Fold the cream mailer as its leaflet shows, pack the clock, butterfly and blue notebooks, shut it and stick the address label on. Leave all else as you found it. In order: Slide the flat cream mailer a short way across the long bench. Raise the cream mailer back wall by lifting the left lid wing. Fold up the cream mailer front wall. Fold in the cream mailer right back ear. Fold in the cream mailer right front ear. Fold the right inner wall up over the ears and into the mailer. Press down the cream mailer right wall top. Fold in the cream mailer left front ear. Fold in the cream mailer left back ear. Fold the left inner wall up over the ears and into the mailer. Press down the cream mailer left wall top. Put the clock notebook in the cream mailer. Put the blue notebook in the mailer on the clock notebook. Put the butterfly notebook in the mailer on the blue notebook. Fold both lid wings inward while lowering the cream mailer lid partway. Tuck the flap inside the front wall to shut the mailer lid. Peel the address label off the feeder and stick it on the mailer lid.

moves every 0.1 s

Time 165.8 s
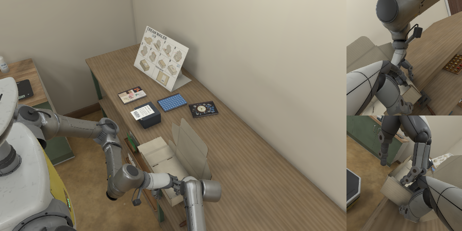C545 R516759386500600500448500585007t517543632i523566635m506566634r489566630e515703282 L495743382518598504406518470059t512487634i525411634m507413635r489411631e422718448

R500498500t500500499m500501500r500501500
R500496501t500499500i500501500m500501500r500502500 Lm500498501
R500495501t500498500i500502500m500503500r500503500 L500512502i500501502
R501495501t500498500m500502500r500502500 L500507502
Rm500501500r501500500 L500498501
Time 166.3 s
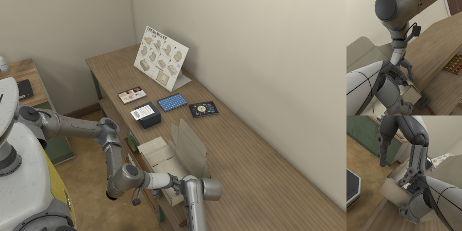C545 R516757387500600500448500585012t517541631i523569635m506569634r489569630e516703282 L495743382517598504406518471060t512487634i525412636m507411636r489411631e422718448

R500498500t499494501i500501500r500501501 L500488501i500501501
Rt499493502i501501500m500501501 L500485500
Rt499493502r499502501 Li500500499
Rt499495502i501501501m500501501 L498496499m500500499
L498498500i500499499
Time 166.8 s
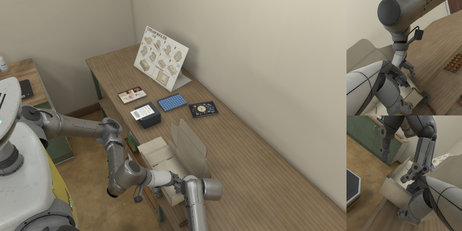C545 R516756386500600500448500585022t516532634i524570635m506570635r489570631e516702281 L495739382513599504406514470059t512487634i525412636m507412635r489411631e425717447

Rm500501500r500501500
Rt500499500
hold
R498499500 L498500500
hold
R498499499
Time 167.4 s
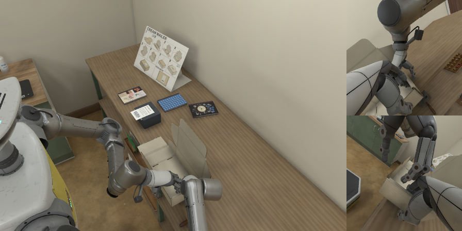C545 R516757386500600500448500585024t515531634i525570636m506571635r489571631e516702281 L495739382513599504406514470060t512487634i525411635m507411635r489411631e425717447

Lm500500501
R499499500
R499498501t500498500i500502500m500502500r500502500 L496498505t500502500i500498500m500497501r500498500
R498492500t499494500i500506500m500506500r500506500 L486491522t499505500i500494500m500493500r500495500e486493522
R498484500t499491500i500509500m500509501r500509500 L477486539499499499500t499508500i500491500m500489499r500491500e473489536
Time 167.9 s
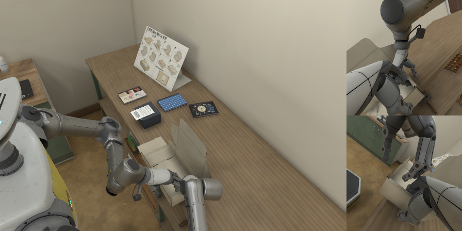C545 R516756386500600500448500585028t515528634i525573636m506573635r489574631e516702281 L493737385513599505406514470064t512489634i525409635m507408636r489408631e423716451

R498473501i500508500r500508500 L473487548496497498500t498510500i500490500m500489499r500490500e459491541
R498466502500501500500m500504500 L475492549494494496500t498511500i500490500m500490500r500489500e449495538
R497464503500506500500 L478497548491491494500t498511500i500490500m500491500r500490500e441497532
R496468505500513500500t500499500 L480501548489489492500t499509500m500492500r500491500e435498527
R494479510500521500500 L481503548489488491500i500495500e432497522
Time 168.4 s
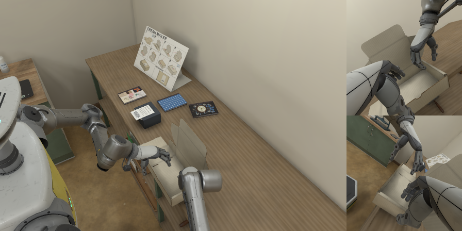C545 R516740388501600500456500590043t514521634i525581636m506580635r489582631e519696280 L482734410522597493411517457098t509506634i525393636m507392635r489392631e396713469

R492491513500527500500 L481503548489487491500e433495517
R490497515500530500500 L481503548488487491500e433491513
R490498515500531500500 L481504548488487490500e434488509
R491497515501532500500 L481504548488487490500e437486505
R491499514501531500500 L482503543490489491500
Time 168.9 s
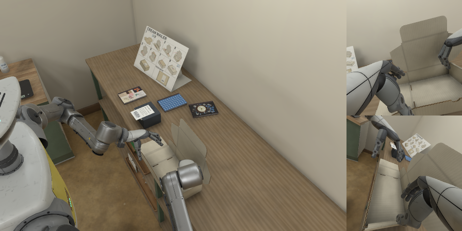C545 R512737395500600500507500600043t514521634i525581636m506580635r489582631e513707285 L474735435540589480427518434102t509508634i525390636m507390635r489389631e361708476

R493505513500531499500 L489502525494493495500
R494512511500531499500 L496500508
R497522510500531499500
R499530508500531499500
R498533507500529499500
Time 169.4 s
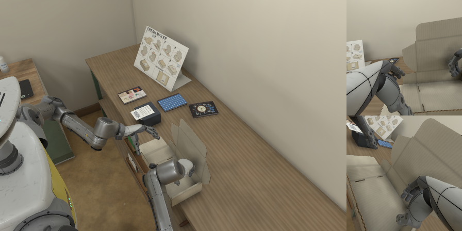C545 R510744401500600500560500580043t514521634i525581636m506580635r489582631e500723297 L471736442545586478432517429102t509508634i525390636m507390635r489389631e353706476

R497533506499525499500t500498500i500501500m500502500r500501500
R498532503499515499500
R499529501500506499500i500501500
R500524499
R500517498
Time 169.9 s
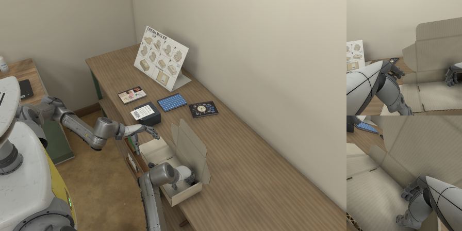C545 R510759404501600500577499564047t513519634i525581636m506582635r489582631e490731301 L471736442545586478432517429102t509508634i525390636m507390635r489389631e353706476

R499511498
R499511498499500500500
Ri500501500
Rt500501501 L501500500
Ri501501500
hold
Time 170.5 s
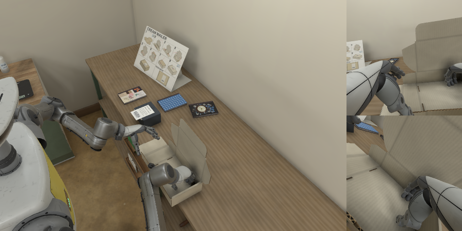C545 R510759404500600500577500564047t513519634i525582635m506582635r489582631e490731302 L471736442545586478432518429102t509508634i525390636m507390635r489389631e353706476

L501499499
L502499499
Ri500501500
hold
hold
L502518501500500499500
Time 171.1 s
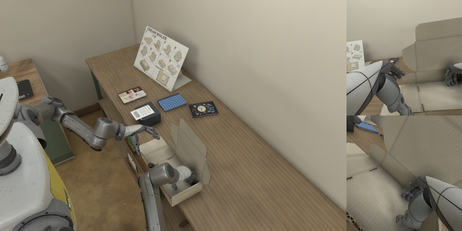C545 R510759404500600500577500564047t513519634i525582635m506582635r489582631e490731302 L471736441545586478432517429102t509508634i525390636m507390635r489389631e354706476

L506534503501499498500e495517486
Rm501501501 L518529509501498498500
L531513516501498498500
L540503520501498498500
Ri500501501 L540501520501497499500e534504503
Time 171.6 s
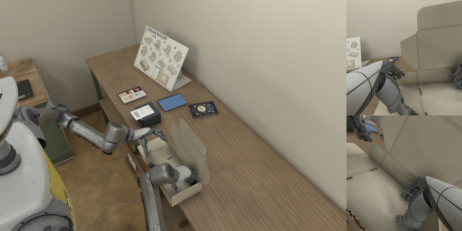C545 R510759404500600500577500564047t513519634i525582635m507582635r489582631e490730302 L483746448548585480434521428104t509511633i525390636m507390635r489389631e360713472

Rm500501501 L529503514497497505500t501496501
L515506506493499511500
L501506497492503512500
L492505489494506509500t500498500
Rt500501500 L489502477498510504500
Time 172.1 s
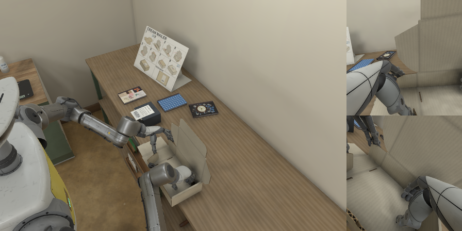C545 R510759404500600500577500564046t513519634i525582636m507581635r489582631e490731302 L489749449535589471431504428100t509506634i525390635m507390635r489389631e370707477

L491499468500513500500t500501500
Ri500502500m500502500 L500499467500511499500e506501499
Rt500501500 L509500471500507499500t500503500m500499500r500499500e516505497
Rm500502500 L514500476500504500500t499505499i501499500m500497500r500497500
L514501478i503500500m500499500r500499500
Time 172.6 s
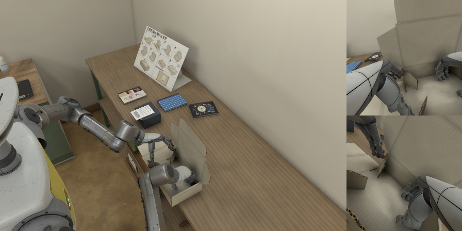C545 R510759404500600500577500564047t513519634i525582635m506582635r489582631e491731302 L489749435531589466421505439102t509507634i522389635m507389635r489388631e374709476

L513500480t499507497i504496498m500496499r500496499
L510500483t499508497i503494498r500497498
Rm500502501 L506500490t499507497i502493497
Lm500497499
Ri500501500 L500500502i500496498m500497499
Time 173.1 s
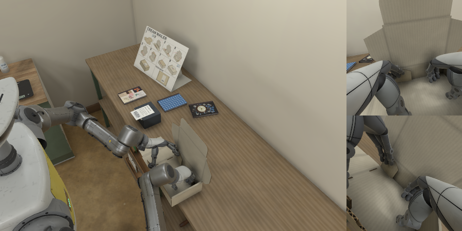C545 R510759404500600500577500564047t513519634i525582635m506582635r489582631e490731302 L493749429531589466420504440104t508513631i526386634m506386635r489384630e379712473

L497499506499500501500
Rt500501501 L489496520i500496499
L481493533t500501500i499498500m500501501r500500501e473476518
L475492539502499499500t501496502i499504502m500506501r500504502e465473518
L472491537505499497500t501492503i499508502m500510501r500507502
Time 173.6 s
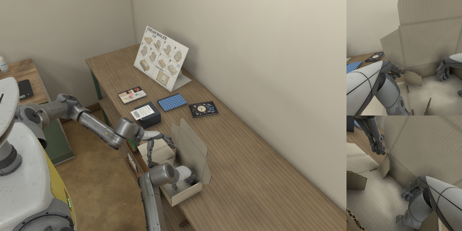C545 R510759404500600500577500564047t513519634i525582635m506582635r489582631e491731302 L486747441530589466421504439104t508514631i525384633m506386635r489385630e369704479

Rt500501500 L468488528513498492500t502489502i500512502m500511500r500510501
Rm500503501 L463486519521497487500t502490501i500510500m500510500r500510500
L461487513525496485500i500509500m500510500r500511500
L462491512526496485500i500509500m500510500r500510500e449514474
L467504509526497487500t501496500i500510500m500511500r500511500e456516471
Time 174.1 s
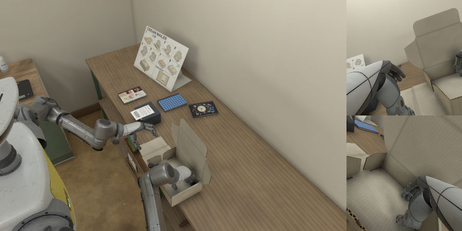C545 R510759404500600500577500564047t514520634i525583635m506582635r489582631e491731302 L468740453550586499428541444082t510501634i525401635m506404635r489402631e343705473

L472516506525497490500t501493500i500510500m500511500r500511500e464520468
L475525504525497493500t502490500i500510500m500505500r500511500e471521467
L477528503524498494500t502489500i500506500m500505500r500505500e477517471
L486520501515499497500t502489500i500505500r500503500
L495509499506500499500t500494500i500504500
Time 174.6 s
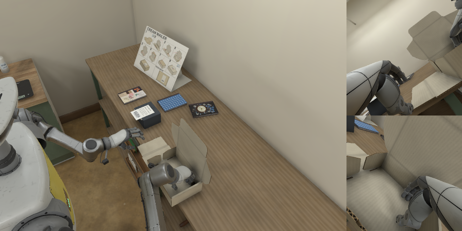C545 R510759404500600500577500564047t514520634i525583635m506582635r489582631e490730302 L455750457560572534437569464056t512487634i525414635m506415635r489415631e329713460

Rm500502501 Lt501481498i499512499m500506499
Ri500500501 Lt500499500i500501500m500501500
L500502499t500497500i501500500m500501500
L501515499t499506501i501494501m500498501
Ri500501500 L503527499
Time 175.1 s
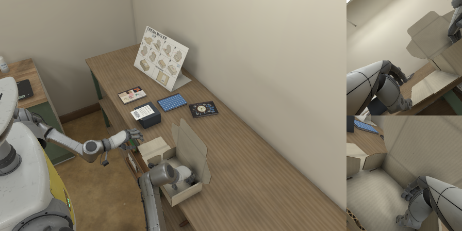C545 R510759404501600500577499564047t513519634i525582636m506582636r489582631e490730302 L456753457560572535437570465046t514480634i525418635m506417635r489415631e329714458

L510522503
L517507508
L519487511498500502500e514498512
L516471510495501502500e511489519
L512467506490502500500e504484519
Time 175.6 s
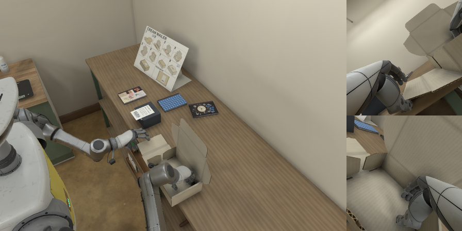C545 R510759404500600500577500564047t513519634i525582636m506582635r489582631e491731302 L463753461559574532436567463050t513483634i525416636m506417635r489415631e335716461

L509470503484502496500e500484514
Ri501501500 L508473502481501495500
L508476500481499496500
Ri501500500 L509478497481497497500t501497500
L509481495481496498500
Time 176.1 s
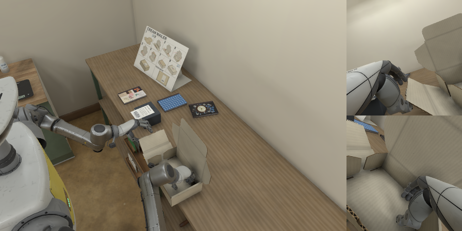C545 R510759404500600500577500564047t514520634i525583635m506583635r489582631e490730302 L467740461564576507440556442051t513484634i525416636m506417635r489415631e336710467

L510484495481497501500t501496500e513490515
Rm501501501 L511487494482498505500
L512490493483499509500
L512492491484500511500
L511493490484501511500
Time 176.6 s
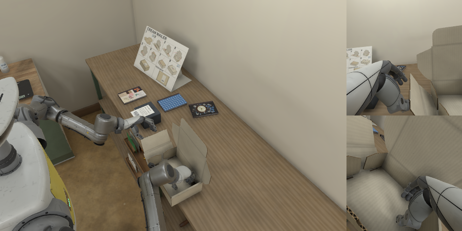C545 R510759404500600500577500563047t513519634i525583635m506583635r489582631e490731302 L473734457556581483438528426048t513481634i525416636m506417635r489415631e346703476

Ri500499500m501500501 L511493490484502512500i500501500r500501500
L512495489485505512500
Ri499499500 L514496488486509511500t500501500
L514498487487511511500
L515498485488512510500t500499500i500501500m500502500r500502500e529472516
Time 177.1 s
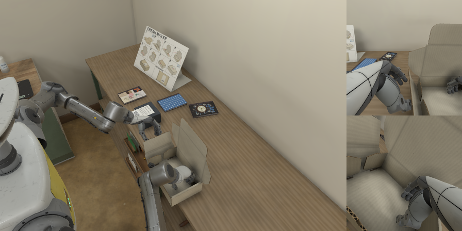C545 R510759404501600500577500563047t513519634i525582635m507582635r489582631e490731302 L478732450536582456428495431048t513481634i525417636m506417635r489416632e358690486

L519498477491511506500t500496500i499503500m500501500e532485510
L524499471496510503500t501491499i499506499m500502499r500503500
Rm500500501 L526502469503509502500t501485497i499509498m500504499
Rm500501500 L524505473507510502500t500501500i501500500m500502500r500501500
L517506481508513501500
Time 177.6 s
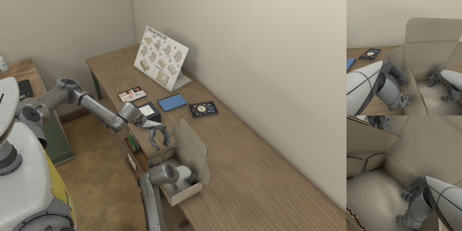C545 R510759404501600500577500564047t513519634i525582635m507582635r489582631e490731302 L489733437520583448417487446031t515470633i524425634m506421635r489419632e377689487

L511504489508516500500i501494502
L507503494507518499500i501494501
L505502496505520498500t500502500i501494500m500499500
Ri500499500m499500501 L505502497504520498500i501495500
L504501497505519498500e514476506
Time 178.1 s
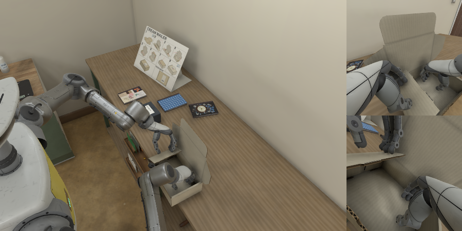C545 R510759404500600500577500564047t513520634i525582635m507583635r489582631e490731302 L492735433506588453403493475044t514479634i525418635m506420635r489419632e384682489

L504501497505519498500e514477505
L502501498505519497500t500501500m500499500r500499500
L501502498504519496500
Ri501500500 L500502499504519495500t500501500i500498500r500498500
L500503500505518494500t500501500i500499500
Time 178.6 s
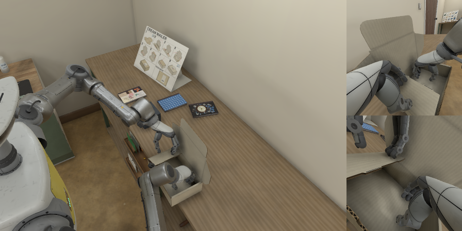C545 R510759404500600500577500564047t513519634i525582635m506582635r489582631e490730302 L492736433497592461400501509046t514480634i525416636m506419635r489418632e390672491

L499503500505518493500t500502500i500499500m500497500
L498503500504518492500m501497501r500499500
L497503501504518492500m501496501r500499500
L497504502504517491500
L497505501503517490500t500501500m500496501r500499500
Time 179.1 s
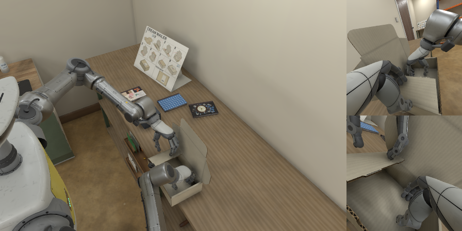C545 R510759404500600500577500564047t513519634i525582635m506582635r489582631e490730302 L491738434500595469410514541049t513481634i525416635m507417635r489417632e392664492

Rt500501501 L497505501501516490500i500501500
L497505501500515489500
L498505500498514488500
L498506499497514487500
Rm500499500 L498507500495513486500
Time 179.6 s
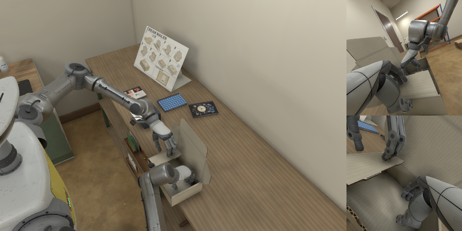C545 R510759404500600500577500564046t513520635i525582635m506583636r489582631e491730302 L490740435513593466429533562050t513482634i525416635m506415635r489416631e389672491

L498508501495513486500
L499509500495512487500m500500501
Ri499500500 L500508499497512489500t500502500i500498500m501499501r500498500
Rt500499500 L501508497503511494500
L502507496509509500500r500498500
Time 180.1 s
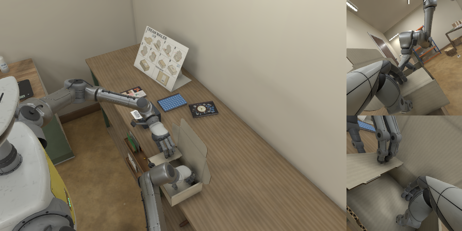C545 R510759404500600499577500564046t513520635i525582635m506583635r489582631e491730302 L490743435524587457452549573053t513483634i525415635m507414636r489415631e386689486

L503507494514506505500t500501500m500499500
L504506494516504508500m499500500e524473506
L503506495516502508500
L502507497514501508500t500498501i500502500m500502500r500502500
L502508497512500507500t500496500i499503500m500502499r500505500
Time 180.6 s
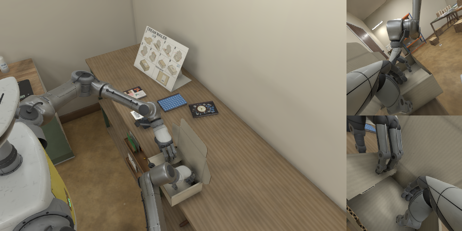C545 R510759404500600500577500564047t513519634i525582635m506582635r489582631e490731302 L491748434511597479453524585054t513484634i525415635m506413636r489414631e397678488

Ri500501500 L501508497510500505500t500492499i499504499m500503499r500506500
L500506498506500503500t500500499i499500500m500502500r500499500
L500503500503500501500t500502500i500499500r500497500
L500501500t499504501
Rm501499500 Lt500502500i501499500
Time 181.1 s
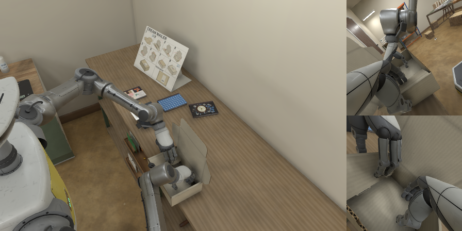C545 R510759404500600500577500564047t513519634i525582635m506582635r489582631e490731302 L491750434507599488453513587050t513482634i524416635m507415635r489416632e400675488

Lt500498500r500502500
L500503500502501501500t500496500i500502500r500505500
L500506500505501503500t500492500i499504500m500502500r500505500
Rt500499500 L500507501506501503500t500494500
Ri500500501m499499501 L500507501506501503500t500494499i500504500m500503500r500503500
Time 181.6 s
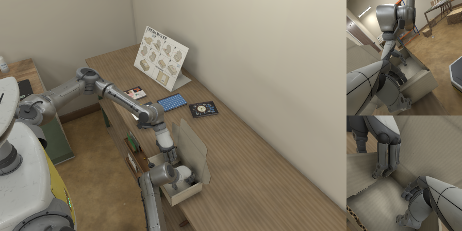C545 R510759404500600500577500564046t513520634i525582635m507582635r489582631e490731302 L491752435504600493453508588043t514477634i525418635m507417635r489420632e402674488

L499507501505501503500t500495499i500505500m500504500r500503500
L500507501505501503500t500496499r500503500
Ri500501500 L499506501504501502500t500496500i500504500m500503500r500503500
L499505502t500497500i500504500m500503500r500503500
L499503502499500500500t500497500r500503500
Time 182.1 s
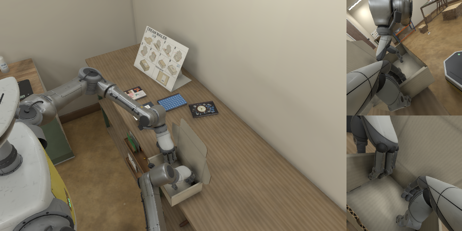C545 R510759404501600501577499564046t513519634i525582636m507582635r489582631e490731302 L491755436500600500455500589033t515471633i525423635m507422635r489425632e405674487

Rm500501500 L499502503497499499500t500497499i500504499m500503499r500503500
Ri500502500 L499501503496499498500t500497499i500504499m500503499r500503500
L498501503496499498500t500497500r500502499
L498501503496498497500t500498500i500504500r500502499
Rt500500501 L498501503496498497500t500497500i500505500m500502500
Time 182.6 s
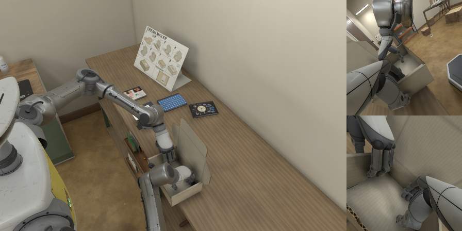C545 R510759404500600500577500564047t514519634i525582635m507582635r489582631e490731302 L490755437503600493453507588026t516467633i525425635m507425635r489427631e401676488

L499500503496499497500t500495499i499506499m500503500
L499500503495499498500t500494499i499507499m500504500
Rm499500501 L498501504495498498500t500494498i499508498m500504499
R500509497t499497501i500503501m499502501r500502500 L498501504496498498500t500493498i499509498m500505499e494502501
R500496497t499492501i501507501m499507501r500506500e504498500 L499501503498499498500t500493498i499510498m500506499
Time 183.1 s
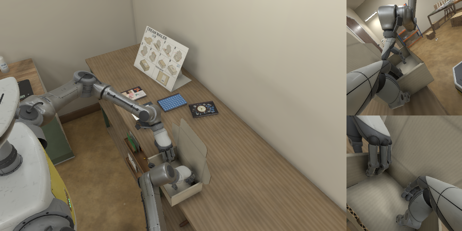C545 R510759404500600500577500564046t514520634i525583636m506582635r489583631e490731302 L490756437508599485452517586021t517463632i525426635m507425635r489426631e397679488

R500479497t498490500i501509500m500509500r500506500e508494504 L500500503t500493498r500503499
R499459500t499494499i500506499m500506499e512489511 L503500503t500491497i499510497m499506498r500503499
R498450502t500499499i499500499m501501499r500502500e514486517 L507500505t500489497i499510497m499506498
R496460509501499499500m500498500 L515500508t500487496i499510497
R495476516502499498500t500501500 L523500513500499500500t500485495i499510497
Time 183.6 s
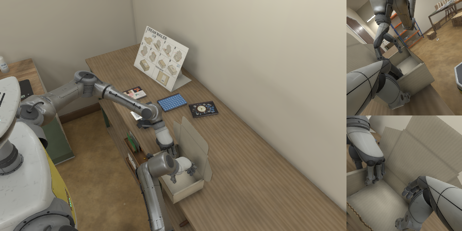C545 R509742405501600501577499564061t512512634i525590635m506590635r489589631e496726307 L493756441509598485451517586020t516464632i525428635m506428635r489428631e399679487

R495488522502499497500m500499500 L527500515t501484495i499511497m500506498
R495493524502498497500 L527500515t501483495i499512497
R494495525503498496500 L526500515t501482494m500507498r500502500
R493496525504498496500 L526500515501499500500t501482494i499513497
R493496525503498497500 L526500514t501481493i498514496
